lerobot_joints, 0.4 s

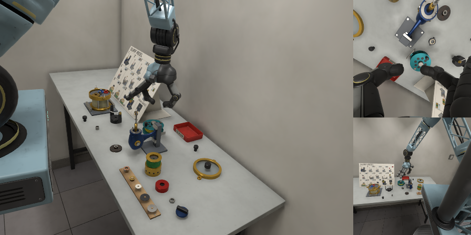R joints -22 35 14 111 -14 35 -88, 569 341 173, 0 0 -100, -70 72 0, 34, tips 0 -30 158, 30 123 159, 0 28 161, -30 122 159. Torso joints 580. Camera 199 -487 603, 43 77 -47, 90 -43 11
{"j1.pos": -22.3, "j2.pos": 35.2, "j3.pos": 14.4, "j4.pos": 111.5, "j5.pos": -14.3, "j6.pos": 34.9, "j7.pos": -88.2, "grip.pos": 22, "thumb_x.pos": 0.0, "thumb_y.pos": -29.8, "thumb_z.pos": 157.9, "index_x.pos": 30.3, "index_y.pos": 122.7, "index_z.pos": 158.8, "middle_x.pos": 0.0, "middle_y.pos": 27.6, "middle_z.pos": 160.6, "ring_x.pos": -30.3, "ring_y.pos": 122.0, "ring_z.pos": 159.4, "t1.pos": 579.5}

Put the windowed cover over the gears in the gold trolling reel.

{"j1.pos": -11.3, "j2.pos": 35.1, "j3.pos": 14.3, "j4.pos": 112.3, "j5.pos": -14.7, "j6.pos": 34.6, "j7.pos": -96.2, "grip.pos": 23, "thumb_x.pos": 0.0, "thumb_y.pos": -30.2, "thumb_z.pos": 158.1, "index_x.pos": 30.3, "index_y.pos": 125.2, "index_z.pos": 156.4, "middle_x.pos": 0.0, "middle_y.pos": 27.7, "middle_z.pos": 160.5, "ring_x.pos": -30.3, "ring_y.pos": 125.9, "ring_z.pos": 155.5, "t1.pos": 579.5}
